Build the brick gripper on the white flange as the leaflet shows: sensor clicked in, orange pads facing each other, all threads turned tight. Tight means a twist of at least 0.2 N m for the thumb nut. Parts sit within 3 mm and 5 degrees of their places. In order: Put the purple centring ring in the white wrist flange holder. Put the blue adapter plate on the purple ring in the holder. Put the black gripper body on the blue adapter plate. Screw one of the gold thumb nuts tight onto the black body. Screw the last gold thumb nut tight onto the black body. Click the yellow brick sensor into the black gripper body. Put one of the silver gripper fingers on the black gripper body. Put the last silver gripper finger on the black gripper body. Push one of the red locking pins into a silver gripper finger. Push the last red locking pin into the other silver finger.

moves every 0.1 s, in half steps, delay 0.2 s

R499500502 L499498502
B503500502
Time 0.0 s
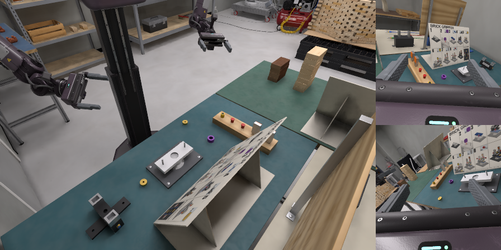C543 R421601402599507491489544411110e314527421 L531591469519507402403486480110e529515555

B510499507
B519497513
L502502494 B529496519
B537495525
B544495530
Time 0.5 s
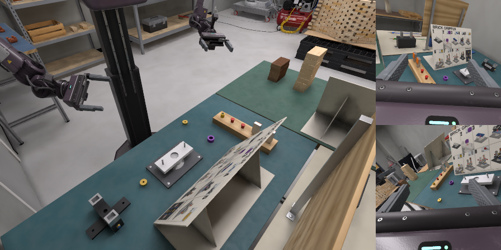C543 R426601399600507494492543410110e317527415 L533591469522507403404487477110e530515553

B550494534
B554494536
B555494538
B555494538
B555494537
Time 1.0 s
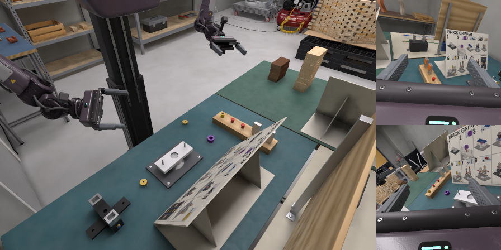C543 R453601373599507508504544410110e344527373 L550591457535507407408487464110e534515541

B552494535
R499498501 B547494532
B541495528
B533496523
B524497517
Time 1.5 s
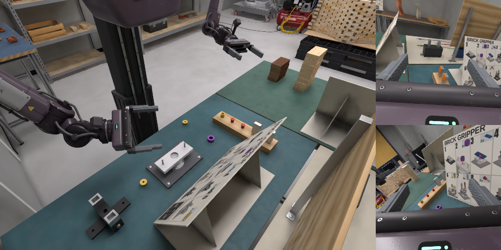C543 R481601354598507521516544412110e373526340 L567592450547507412413486452110e540515532

B515498510
B506499504
hold
hold
hold
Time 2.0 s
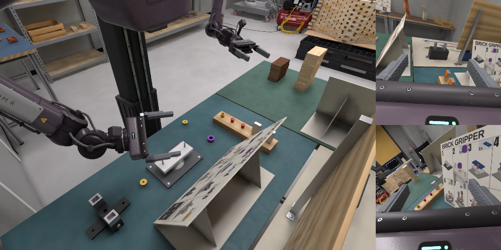C543 R489601350597507524519544412110e381526332 L571591449550507414415486449110e541515530

hold
hold
hold
hold
hold
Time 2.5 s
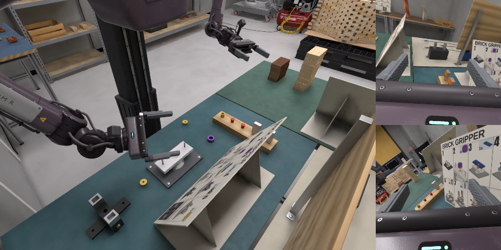C543 R489601350597507524519544412110e381527332 L571592449550507414415486449110e541515530

R487506489490496510500 L478516484510504500460
R479512478482494520500 L460536465520510503460
R474516472479492525500 L449548450526514506460
R475518469479492525500 L443554445532514507500
R475516469478492524500 L437556444532516507460
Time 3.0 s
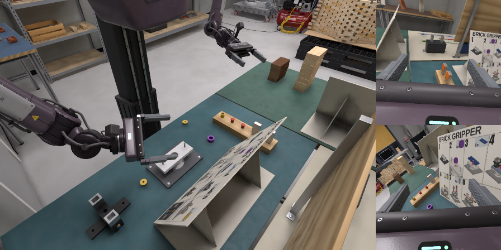C543 R485603346594522527518536408110e384518325 L564598443545519413412491453105e542516529

R474514472478492524500 L437558447532516507465
R473514473478492524500 L438558449534516505500
R472516471479492525500 L438558449535516507500
R472516468479492525500e546446472 L441556449533516508500
R471516470476492525500 L441556449532516507500
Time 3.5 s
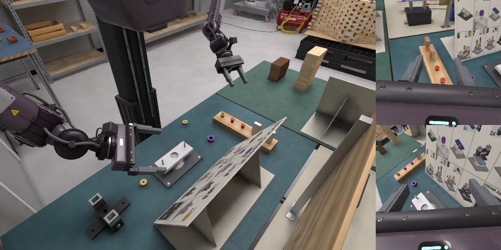C543 R478608337583549526518520404110e396501313 L547615427531548418407499464055e539523529

R472514468476492525500 L439558450532516507500
R472514471479492525500 L440560452532516507500
R472512471478494524500 L443560452532516507500
R476510473479494522500 L448560452532516507500
R485506483488496514500 L450564452532516507500
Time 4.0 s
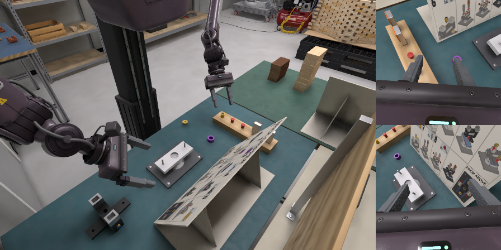C543 R471612328567572518522504403110e407489308 L531631412516572433402502479055e531541523

R495502496 L457566454532516507500
L466566460530514508500
L478562469526512506500
L490536483515508504500
L498510497
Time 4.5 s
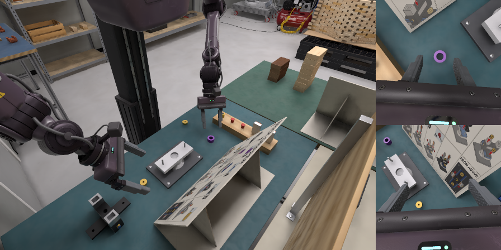C543 R469613326563576516524500403110e410486307 L521650400504589455400501493055e526561506

L499500506500500500500
hold
hold
hold
hold
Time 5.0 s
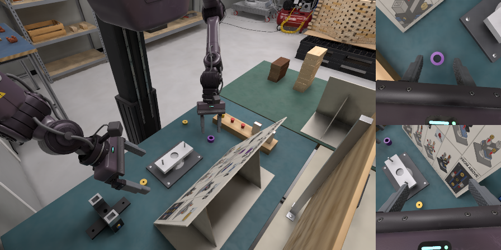C543 R469613326563576516524500403110e410486307 L521651399503590456400500494055e526562504

hold
hold
hold
L501518494e516506481
L502536486e523512466
L505536484e511514467
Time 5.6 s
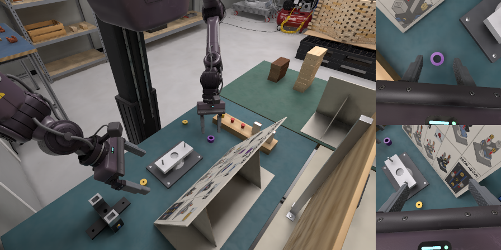C543 R469613326563576516524500403110e410486307 L521651399502590456400500494055e527562503

L502526489
L500514497
R499498506 L498504501500500500500
hold
L500498503500500500460
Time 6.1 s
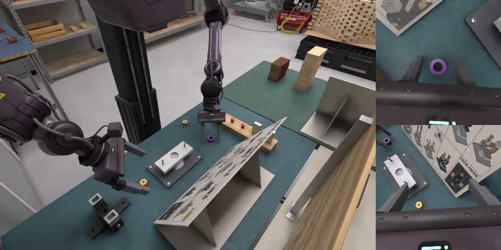C543 R469613326563576516524500403110e410486307 L521659396503590456400500494055e528565498

L501498502500500500460
L501498502500500500460
L500500503500500500460
L500500503500500500462
hold
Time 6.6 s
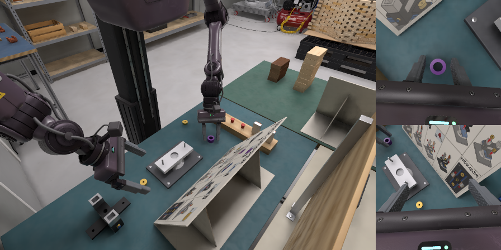C543 R469613326563576516524500403110e410486307 L521659396502590457400500494031e529565498

hold
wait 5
L499500506
hold
hold
hold
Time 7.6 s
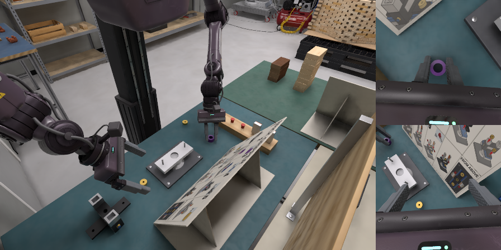C543 R469613326563576516524500403110e410486307 L521659396503590457400500494027e529565498

L500500503500500500528
hold
hold
hold
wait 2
L499490506
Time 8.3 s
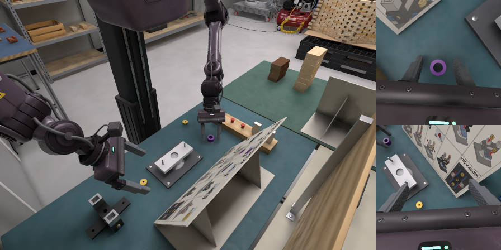C543 R469613326563576516524500403110e410486307 L521659396503590457400500494055e529564498

L499476513
L498466518
L498464521
L499472516
L500486507
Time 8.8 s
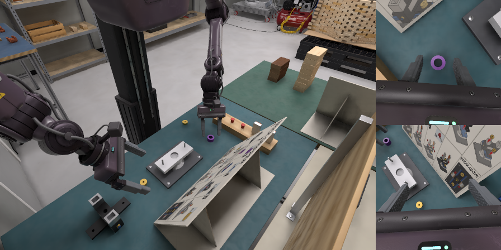C543 R469613326563576516524500403110e410486307 L521653399502590457400500494055e530561503

hold
hold
L500520493
L501538487
L499536488
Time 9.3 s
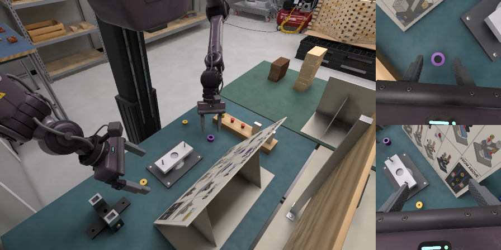C543 R469613326563576516524500403110e410486307 L521653399502590457400500494055e530561502

L499526491
L499514496
hold
hold
L500500503498500501460
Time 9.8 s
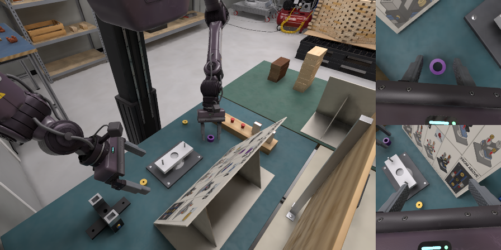C543 R469613326563576516524500403110e410486307 L521659397503590457400500494055e529564498

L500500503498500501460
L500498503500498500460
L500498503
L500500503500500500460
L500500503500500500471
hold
